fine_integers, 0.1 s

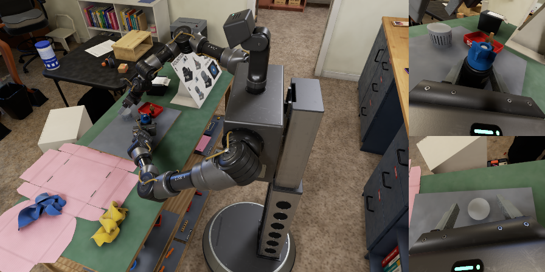R 742 -263 93, 67 -1 -74, -1 -100 0, 86. L 600 -205 39, 31 -89 -33, -94 -33 0, 58. Base. Camera 37 776 968, 18 -70 -69, -98 -21 -4
74169,-26349,9252,29287,-108,11282,8595,60035,-20500,3850,17379,-12338,12289,5762,0,0,0

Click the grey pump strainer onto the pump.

74210,-26262,6229,29299,-119,11271,6995,60115,-20429,3441,17499,-12348,12242,4562,5,0,-1
